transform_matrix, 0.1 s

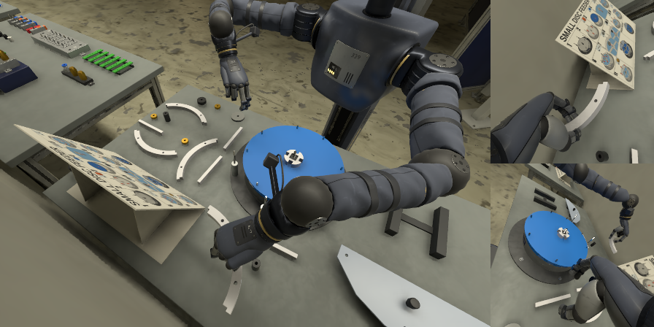R 440 -151 172, 0 0 -100, 26 97 0, 58, tips 15 10 124, 24 83 125, 6 83 125, -10 40 66, -21 39 60. L 737 228 158, 1 0 -100, -91 41 -1, 15, tips 15 -33 124, 24 -63 125, 6 -63 125, -10 -43 56, -22 -42 51. Base. Camera 812 346 641, -38 -47 -80, -79 61 1
right matrix: -0.966 0.260 -0.004 0.440 0.260 0.966 -0.002 -0.151 0.003 -0.003 -1.000 0.172; gripper: 0.058; thumb: 0.015 0.010 0.124; index: 0.024 0.083 0.125; middle: 0.006 0.083 0.125; ring: -0.010 0.040 0.066; little: -0.021 0.039 0.060
left matrix: -0.413 -0.911 0.008 0.737 -0.911 0.413 -0.001 0.228 -0.003 -0.007 -1.000 0.158; gripper: 0.015; thumb: 0.015 -0.033 0.124; index: 0.024 -0.063 0.125; middle: 0.006 -0.063 0.125; ring: -0.010 -0.043 0.056; little: -0.022 -0.042 0.051
base: 0.000 0.000 0.000

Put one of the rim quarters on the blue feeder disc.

right matrix: -0.966 0.260 -0.003 0.440 0.260 0.966 -0.003 -0.151 0.002 -0.003 -1.000 0.172; thumb: 0.015 0.011 0.124; index: 0.023 0.083 0.125; middle: 0.007 0.083 0.125
left matrix: -0.550 -0.835 0.001 0.715 -0.835 0.550 -0.008 0.229 0.006 -0.005 -1.000 0.171; gripper: 0.001; thumb: 0.017 -0.055 0.115; index: 0.022 -0.052 0.121; middle: 0.005 -0.052 0.120; ring: -0.010 -0.044 0.055; little: -0.021 -0.042 0.051
